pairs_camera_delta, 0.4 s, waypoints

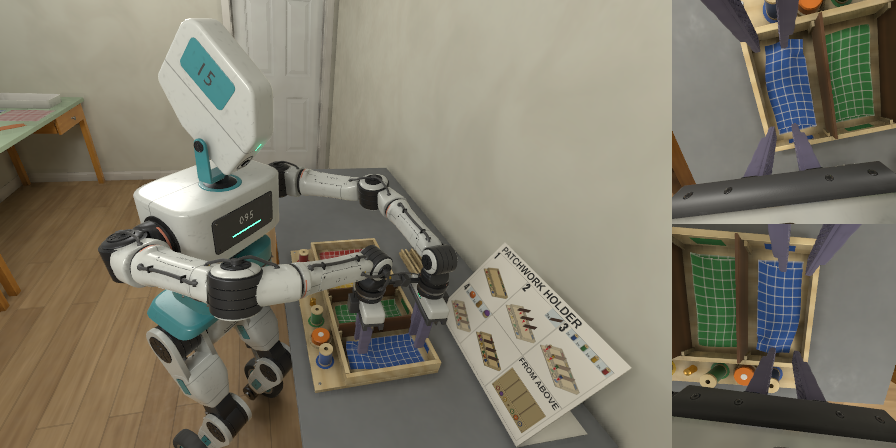R 64 301 874, -7 84 53, 14 54 -83, 31. L 211 296 898, -7 84 54, -15 -54 83, 29. Base. Camera 803, 7 -84 -53

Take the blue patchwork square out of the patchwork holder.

R: position x=+0 y=+3 z=+2 rotation rx=+0.0 ry=+0.1 rz=-0.1 grip=-3 | L: position x=+0 y=+3 z=+2 rotation rx=-0.1 ry=-0.1 rz=-0.1 | base forward=+0 left=+0 turn_left=+0.1
